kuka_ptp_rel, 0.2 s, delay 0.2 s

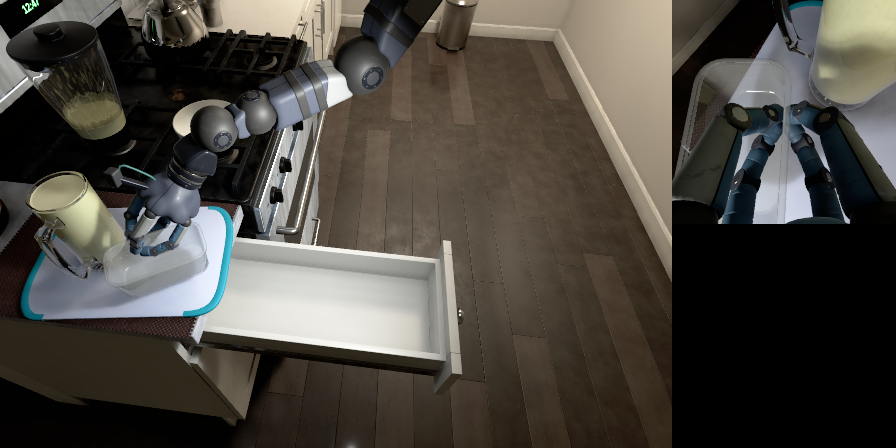R joints -37 29 59 -11 -42 142, 480 423 225, 49 54 -69, 8 -81 -58, 2, tips 0 -10 146, 8 1 147, 0 8 146, -10 0 146. Torso joints 638. Base. Camera 68 717 774, 13 -60 -79, -97 -22 2

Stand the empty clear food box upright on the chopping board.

PTP_REL {A1 -0.05, A2 0.43, A3 -2.31, A4 0.30, A5 1.84, A6 -0.41}
GRIP(0.0)
